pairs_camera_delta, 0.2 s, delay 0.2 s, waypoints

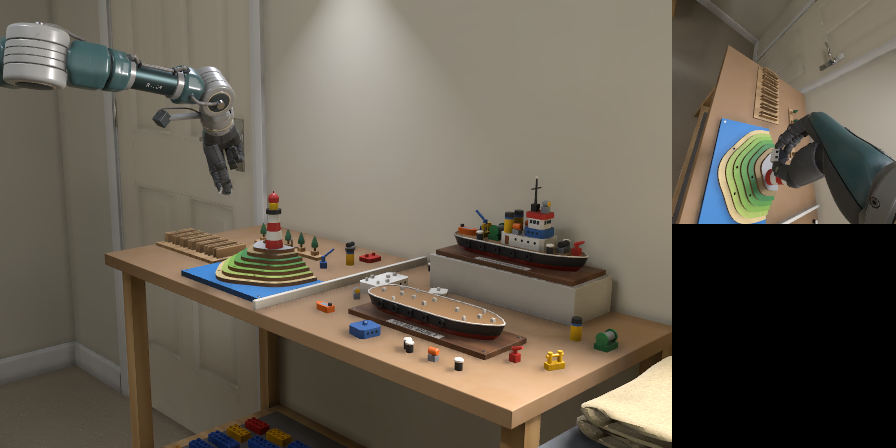R -225 -77 1652, 23 94 24, -25 -18 95, 16, tips 14 29 124, 23 59 125, 6 61 125, -10 43 56, -22 41 51. Base. Camera 1279, 0 -98 -21

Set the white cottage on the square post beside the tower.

position x=+20 y=+16 z=+44 rotation rx=+0.2 ry=+26.5 rz=+2.9 grip=-15 thumb thumb_x=+2 thumb_y=+9 thumb_z=-2 index index_x=-1 index_y=-6 index_z=-2 middle middle_x=+0 middle_y=-3 middle_z=-1 ring ring_x=+0 ring_y=+0 ring_z=+0 little little_x=+0 little_y=+0 little_z=+0 | base forward=+0 left=+0 turn_left=+0.0
